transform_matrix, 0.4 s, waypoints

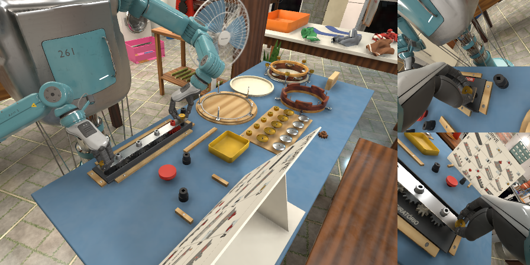R 341 -122 56, 0 1 -100, 100 4 0, 16, tips 14 30 124, 24 61 125, 6 62 125. L 346 218 54, 1 -1 -100, 62 78 0, 16, tips 16 -31 124, 24 -62 125, 5 -62 125. Base. Camera 883 -347 560, -50 62 -60, 77 63 1
right matrix: -0.039 0.999 0.003 0.341 0.999 0.039 0.006 -0.122 0.006 0.003 -1.000 0.056; gripper: 0.016; thumb: 0.014 0.030 0.124; index: 0.024 0.061 0.125; middle: 0.006 0.062 0.125
left matrix: -0.781 0.625 0.006 0.346 0.625 0.781 -0.007 0.218 -0.009 -0.002 -1.000 0.054; gripper: 0.016; thumb: 0.016 -0.031 0.124; index: 0.024 -0.062 0.125; middle: 0.005 -0.062 0.125
base: 0.000 0.000 0.000

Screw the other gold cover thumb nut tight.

right matrix: 0.328 0.945 -0.005 0.340 0.945 -0.328 -0.003 -0.122 -0.005 -0.004 -1.000 0.055; gripper: 0.001; thumb: 0.018 0.058 0.113; index: 0.021 0.047 0.120; middle: 0.005 0.049 0.119
left matrix: -0.489 0.872 0.003 0.345 0.872 0.489 0.002 0.218 0.000 0.004 -1.000 0.055; gripper: 0.001; thumb: 0.018 -0.057 0.114; index: 0.022 -0.049 0.120; middle: 0.005 -0.051 0.120
